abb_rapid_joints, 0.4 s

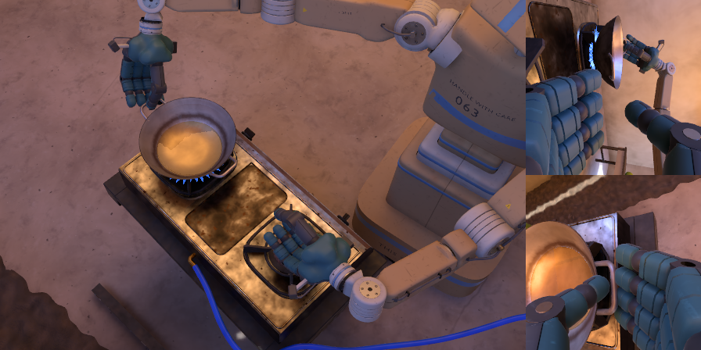R joints 35 82 32 105 -84 60, 552 -771 703, 55 27 -79, -17 -89 -42, 6, tips 0 -19 180, 43 13 183, 14 13 183, -14 13 183, -43 13 183. L joints 73 -4 45 83 -82 102, 647 -243 737, -22 -96 -19, -3 -19 98, 27, tips 0 28 180, 43 -24 183, 14 -24 183, -14 -24 183, -43 -24 183. Torso joints 191. Camera 1132 78 1982, -39 -31 -87, -60 80 -1
T_ROB_R: MoveAbsJ [35.4,82.4,32.0,105.1,-83.7,59.9], vmax, fine, tool0;
T_ROB_R: g_MoveTo 5.7;
T_ROB_R: Set_thumb [0.0,-18.7,180.1];
T_ROB_R: Set_index [42.7,12.9,183.5];
T_ROB_R: Set_middle [14.2,12.9,183.5];
T_ROB_R: Set_ring [-14.2,12.9,183.5];
T_ROB_R: Set_little [-42.7,12.9,183.5];
T_ROB_L: MoveAbsJ [72.8,-3.5,44.7,83.1,-82.1,102.4], vmax, fine, tool0;
T_ROB_L: g_MoveTo 26.5;
T_ROB_L: Set_thumb [0.0,28.2,179.8];
T_ROB_L: Set_index [42.7,-24.2,183.2];
T_ROB_L: Set_middle [14.2,-24.2,183.2];
T_ROB_L: Set_ring [-14.2,-24.2,183.2];
T_ROB_L: Set_little [-42.7,-24.2,183.2];
Set_torso [191.0];

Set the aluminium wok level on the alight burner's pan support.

T_ROB_R: MoveAbsJ [32.7,86.4,32.3,109.2,-85.8,59.7], vmax, fine, tool0;
T_ROB_R: g_MoveTo 24.4;
T_ROB_R: Set_thumb [0.0,-27.8,180.1];
T_ROB_R: Set_index [42.7,24.1,183.5];
T_ROB_R: Set_middle [14.2,24.6,183.5];
T_ROB_R: Set_ring [-14.2,25.6,183.5];
T_ROB_R: Set_little [-42.7,24.1,183.5];
T_ROB_L: MoveAbsJ [72.6,-3.6,45.0,83.0,-82.1,102.5], vmax, fine, tool0;
T_ROB_L: Set_thumb [0.0,28.6,179.9];
T_ROB_L: Set_index [42.7,-23.6,183.1];
T_ROB_L: Set_middle [14.2,-23.6,183.1];
T_ROB_L: Set_ring [-14.2,-23.6,183.1];
T_ROB_L: Set_little [-42.7,-23.6,183.1];
